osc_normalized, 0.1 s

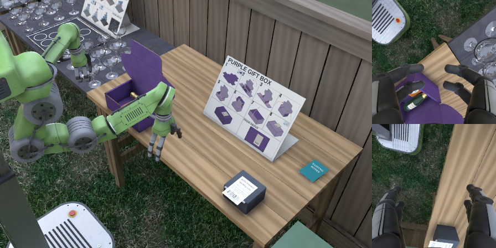R 440 -330 928, 0 1 -100, 97 23 0, 126, tips 18 -74 147, 18 74 147, -18 74 147, -18 -74 147. L 459 265 926, 14 0 -99, 63 77 9, 36, tips 18 26 131, 18 -26 131, -18 -26 131, -18 26 131. Base. Camera -207 -1151 2033, 49 53 -69, 73 -68 0

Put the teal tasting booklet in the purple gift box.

[-0.052, -0.137, -0.002, -0.004, -0.003, -0.108, -1.00, 0.000, 0.000, 0.000, 0.000, 0.000, 0.000, 0.000, 0.000, 0.000, 0.000, 0.000, 0.000, 0.000, 0.000, 0.000, 0.000, 0.000, 0.000, 0.43, 0.000, 0.000, 0.000, 0.000, 0.000, 0.000, 0.000, 0.000, 0.000, 0.000, 0.000, 0.000, 0.000, 0.000, 0.000]
